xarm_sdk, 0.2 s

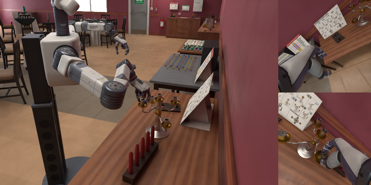R 472 -207 233, 1 1 -100, 87 -50 1, 23, tips 14 28 124, 23 66 125, 6 65 125, -10 43 56, -22 42 51. L 429 400 373, 0 0 -100, -91 42 0, 55, tips 15 -12 125, 24 -82 125, 6 -82 126, -10 -40 66, -21 -39 59. Base. Camera 223 -1291 769, 19 90 -40, 98 -20 2
right.set_servo_cartesian([472.3, -207.3, 233.1, 179.7, -0.5, 59.9])
right.set_gripper_position(201)
right.move_thumb(13.5, 27.9, 124.1)
right.move_index(23.3, 66.0, 124.9)
right.move_middle(6.0, 65.2, 125.0)
right.move_ring(-9.8, 43.3, 55.6)
right.move_little(-21.7, 41.8, 50.5)
left.set_servo_cartesian([429.0, 399.7, 373.2, 180.0, 0.1, -115.1])
left.set_gripper_position(489)
left.move_thumb(14.7, -12.1, 124.7)
left.move_index(24.1, -82.2, 125.4)
left.move_middle(6.4, -82.4, 125.6)
left.move_ring(-10.2, -40.4, 66.0)
left.move_little(-21.2, -39.4, 59.2)
base.move(0.0, 0.0, 0.0)

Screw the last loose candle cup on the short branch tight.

right.set_servo_cartesian([473.1, -208.3, 233.0, 180.0, -0.1, 62.7])
right.set_gripper_position(68)
right.move_thumb(15.5, 35.5, 122.6)
right.move_index(22.8, 63.5, 124.4)
right.move_middle(6.0, 62.2, 124.0)
right.move_ring(-10.0, 43.6, 55.4)
right.move_little(-21.2, 41.5, 50.7)
left.set_servo_cartesian([429.3, 399.6, 373.1, 180.0, 0.1, -115.1])
left.set_gripper_position(490)
left.move_thumb(14.6, -12.1, 124.8)
left.move_ring(-10.3, -40.3, 66.0)
left.move_little(-21.6, -39.4, 58.5)
